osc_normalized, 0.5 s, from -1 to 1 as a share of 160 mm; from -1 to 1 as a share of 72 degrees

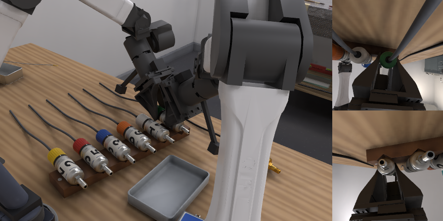R 410 -3 836, 16 72 -68, -98 20 -3, 31. L 421 48 831, -15 -72 -68, 97 -22 2, 31. Camera -172 -339 1267, 73 45 -51, 57 -82 8

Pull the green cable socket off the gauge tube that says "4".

[0.007, 0.016, 0.001, 0.010, 0.011, -0.021, 0.44, 0.013, 0.028, 0.004, 0.004, 0.015, 0.027, 0.44]
